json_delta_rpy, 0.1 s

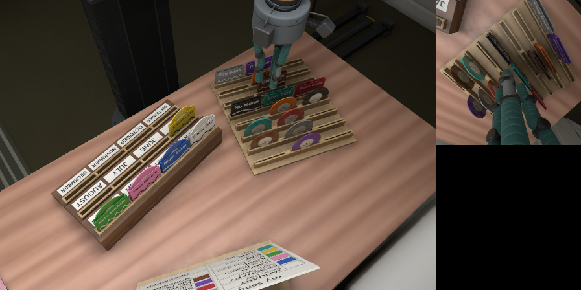R 531 31 139, -1 -1 -100, -98 20 1, 26. Base. Camera 922 -416 764, -43 33 -84, 61 79 0

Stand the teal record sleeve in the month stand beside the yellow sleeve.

{"arm": {"position": {"x": -1.0, "y": 13.5, "z": -14.6}, "rotation": {"roll": 0.1, "pitch": -0.1, "yaw": -1.5}}}
